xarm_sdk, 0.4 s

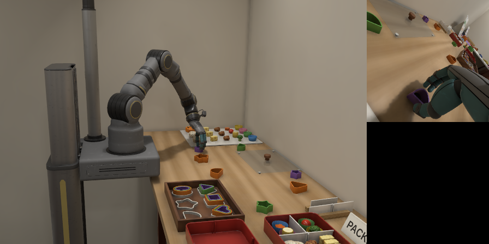R 400 229 28, 0 0 -100, 20 -98 0, 36, tips 13 15 104, 18 63 105, 3 63 105. Base. Camera 9 -1390 547, 18 95 -24, 98 -19 1
arm.set_servo_cartesian([399.6, 228.5, 28.3, 179.9, 0.0, 11.5])
arm.set_gripper_position(376)
arm.move_thumb(12.9, 15.1, 104.2)
arm.move_index(18.0, 63.4, 105.5)
arm.move_middle(3.5, 63.2, 105.5)
base.move(0.0, 0.0, 0.0)

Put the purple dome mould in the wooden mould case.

arm.set_servo_cartesian([399.5, 227.9, 23.8, 180.0, -0.1, 11.5])
arm.set_gripper_position(303)
arm.move_thumb(12.8, 20.1, 104.2)
arm.move_index(18.0, 58.4, 105.5)
arm.move_middle(3.5, 58.2, 105.5)
base.move(-0.1, -0.1, 0.0)
